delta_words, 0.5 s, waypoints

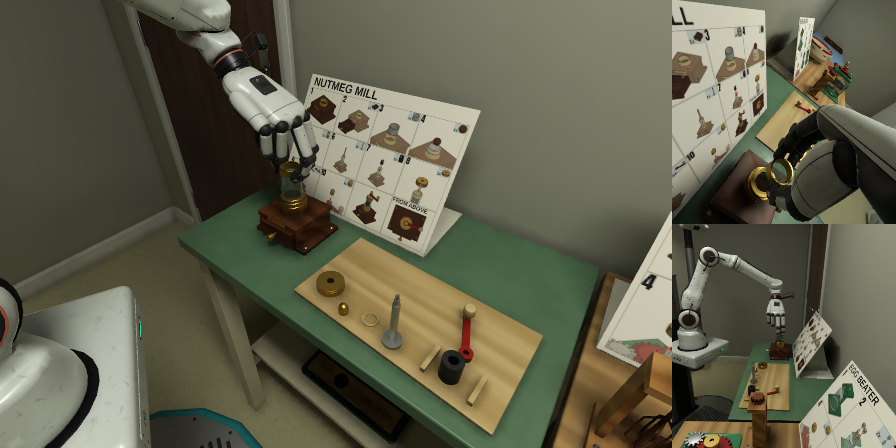R -103 351 640, 2 100 1, 81 -1 -58, 33, tips 22 40 176, 34 95 178, 8 94 177, -14 61 80, -31 60 72. Base. Camera 513, -1 61 79, 100 2 0

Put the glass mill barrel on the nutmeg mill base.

R right 2 away 3 cw 53 tipleft 1 close 14t503525492i498486496m500489496r500500500l501499501 B500500500
